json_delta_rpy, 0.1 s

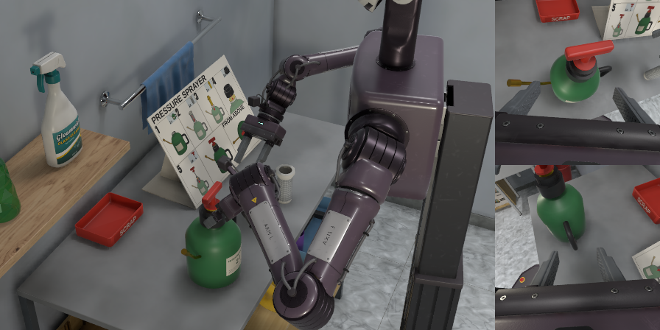R 399 -195 989, 30 69 -66, 88 -47 -10, 56. L 396 66 1038, 45 -43 -78, -57 -81 12, 110. Base. Camera 77 1443 2220, 16 -79 -60, -98 -20 1

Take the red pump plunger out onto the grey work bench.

{"right": {"position": {"x": -0.2, "y": 10.7, "z": -7.3}, "rotation": {"roll": -0.8, "pitch": -0.8, "yaw": 2.3}}, "left": {"position": {"x": 2.1, "y": -5.7, "z": 8.7}, "rotation": {"roll": 1.7, "pitch": 1.6, "yaw": 2.0}}}
